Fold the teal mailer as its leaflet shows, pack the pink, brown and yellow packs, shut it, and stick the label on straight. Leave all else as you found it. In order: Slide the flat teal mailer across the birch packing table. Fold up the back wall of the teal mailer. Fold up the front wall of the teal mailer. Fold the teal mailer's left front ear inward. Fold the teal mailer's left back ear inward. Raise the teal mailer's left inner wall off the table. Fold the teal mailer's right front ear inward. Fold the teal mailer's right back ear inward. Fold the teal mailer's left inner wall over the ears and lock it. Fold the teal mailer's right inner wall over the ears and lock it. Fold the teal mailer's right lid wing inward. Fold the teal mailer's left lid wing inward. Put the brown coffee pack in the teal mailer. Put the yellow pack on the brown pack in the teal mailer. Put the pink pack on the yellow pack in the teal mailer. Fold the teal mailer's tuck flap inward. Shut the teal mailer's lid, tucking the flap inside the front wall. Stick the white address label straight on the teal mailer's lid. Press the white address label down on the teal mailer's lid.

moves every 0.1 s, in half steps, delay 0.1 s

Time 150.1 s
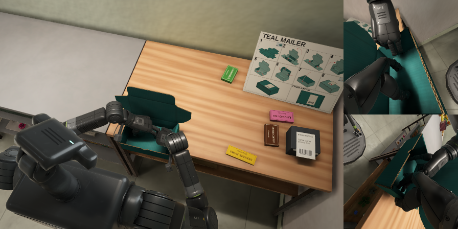C562 R491788371537587533410524537024t515528623i523568625m506566624r490542558l478541553e520772286 L461794382500600501400500502071t515495625i523409626m506408625r491460565l479461558e364761366

R509500500498498504500t502517496
R509500500501498507500t501516495i499492498m500490497
R511500501501496507500t501516495i499490498m500489496
R509498500501496507500t501517494i499489497m500487495
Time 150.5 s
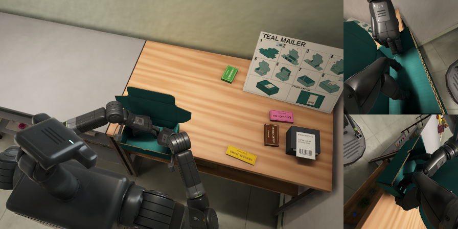C562 R492788371534588534409521535022t515532623i524569625m506568625r490542558l479541553e521772285 L461794382500600501400500502071t515494625i523408626m506408625r491460565l479461558e364761366

R509498500
R509500500t502517494i498487496m499485494
R507500499500500500500
R507502499t502518494i498485496m499484493r500500499l500500499
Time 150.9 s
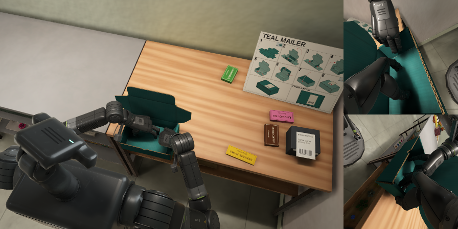C562 R493788371530589535408518534020t515534623i524569625m506568625r490542558l479541553e522772283 L461794382500600501400500502071t515494625i523408626m506408625r491460565l479461558e364761366

Rt502519493m500483493
hold
Rt502520492i498484495m499482492r500501499l500500499
R506502501t502521492i498483495m499481492
